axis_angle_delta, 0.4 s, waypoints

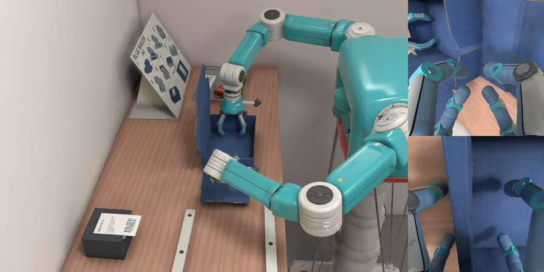R 475 -142 917, 1 4 -100, 73 69 3, 80, tips 0 -47 123, 47 0 123, 0 47 123, -47 0 123. L 483 180 986, -1 -75 -67, -69 49 -54, 26, tips 0 21 122, 19 0 121, 0 -18 121, -19 0 121. Base. Camera 411 1330 1928, 9 -81 -58, -100 -8 -4

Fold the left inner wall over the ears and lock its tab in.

right position: 0.0 0.4 -0.2; rotation: -1.00 -0.01 -0.02 2.8; gripper: 7.9; thumb: 0.0 0.0 0.0; index: 0.0 0.0 0.0; middle: 0.0 0.0 0.0; ring: 0.0 0.0 -0.1
left position: 0.6 5.1 -2.0; rotation: 1.00 0.00 0.03 15.0; gripper: 3.4; thumb: 0.0 0.3 0.2; index: 0.6 0.0 0.2; middle: 0.0 -0.5 0.2; ring: -0.6 0.0 0.2
base: 0.0 0.0 0.0
